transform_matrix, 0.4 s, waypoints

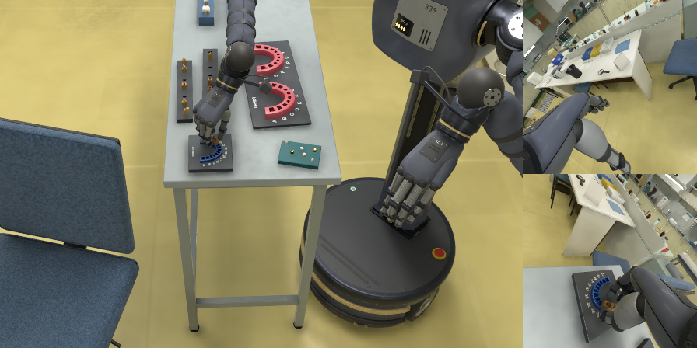R 518 -257 42, 3 0 -100, 99 10 4, 11, tips 15 28 124, 15 65 126, 7 43 74, -10 40 66, -21 40 59. L 534 298 334, 0 0 -100, -100 0 0, 96, tips 15 12 123, 21 -106 124, 4 -106 125, -13 -107 122, -28 -104 102. Base. Camera 1223 611 1178, -47 -46 -75, -73 69 3
right matrix: -0.104 0.994 0.035 0.518 0.995 0.104 0.005 -0.257 0.001 0.035 -0.999 0.042; gripper: 0.011; thumb: 0.015 0.028 0.124; index: 0.015 0.065 0.126; middle: 0.007 0.043 0.074; ring: -0.010 0.040 0.066; little: -0.021 0.040 0.059
left matrix: 0.001 -1.000 -0.001 0.534 -1.000 -0.001 0.000 0.298 0.000 0.001 -1.000 0.334; gripper: 0.096; thumb: 0.015 0.012 0.123; index: 0.021 -0.106 0.124; middle: 0.004 -0.106 0.125; ring: -0.013 -0.107 0.122; little: -0.028 -0.104 0.102
base: 0.000 0.000 0.000

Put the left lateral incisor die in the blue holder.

right matrix: -0.370 0.929 -0.023 0.512 0.929 0.370 -0.008 -0.279 0.001 -0.024 -1.000 0.082; middle: 0.007 0.043 0.075; ring: -0.010 0.040 0.065; little: -0.022 0.040 0.059
left matrix: 0.001 -1.000 -0.001 0.534 -1.000 -0.001 -0.001 0.297 0.001 0.001 -1.000 0.334
